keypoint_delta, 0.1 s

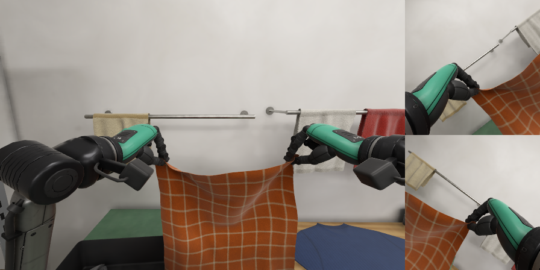R 213 121 365, -22 67 71, -21 -74 63, 0, tips 14 40 125, 25 48 125, 7 52 126, -11 43 56, -22 42 51. L -95 122 365, 23 67 71, -21 74 -63, 0, tips 15 -39 125, 24 -46 124, 8 -49 127, -10 -43 56, -22 -42 51. Base. Head 0 9. Camera 1470, 0 18 98, 100 0 0

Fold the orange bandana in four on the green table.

R500500500t502513496i497494497m500494497r500500500l500500500 Lt501485495i498505498m498508495r500500500l500500500 B500500500
